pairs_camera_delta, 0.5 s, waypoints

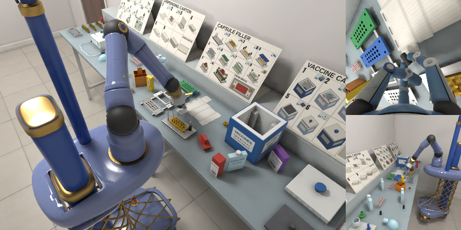R 48 -60 1297, 22 31 93, -40 89 -20, 26, tips 0 28 102, 14 10 149, -15 11 150. Base. Camera 906, 0 -72 -69

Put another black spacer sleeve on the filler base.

position x=+10 y=-5 z=-2 rotation rx=-13.3 ry=+1.4 rz=+16.1 grip=-3 thumb thumb_x=+0 thumb_y=+0 thumb_z=-1 index index_x=-3 index_y=+0 index_z=-1 middle middle_x=+3 middle_y=+0 middle_z=-2 | base forward=+0 left=+0 turn_left=+0.0
